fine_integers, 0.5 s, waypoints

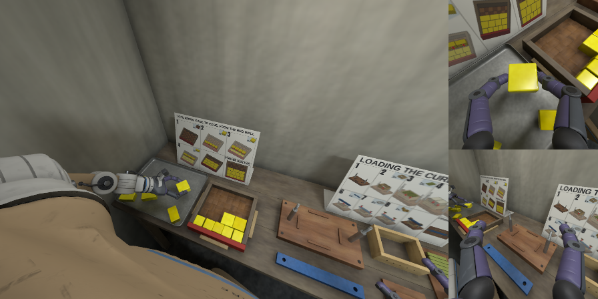R 359 -274 260, 63 77 -14, 77 -63 -1, 126, tips 0 -74 146, 0 74 147. L 315 422 92, 66 -34 -67, -46 -89 0, 45, tips 0 30 146, 0 -31 146. Base. Head 33 45. Camera 80 45 730, 59 39 -71, 55 -84 0
35945,-27362,25954,-18261,-8567,-15836,12610,0,-7437,14612,0,7362,14674,31485,42218,9205,26330,-6392,11704,4525,0,3045,14585,0,-3140,14626,0,0,0,5765,7837

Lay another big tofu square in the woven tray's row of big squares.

35947,-27365,25952,-18247,-8567,-15848,12610,0,-7436,14613,0,7360,14675,32780,33956,8730,21830,-13013,9687,3059,0,2148,14379,0,-1815,14324,1,1,0,5764,7837
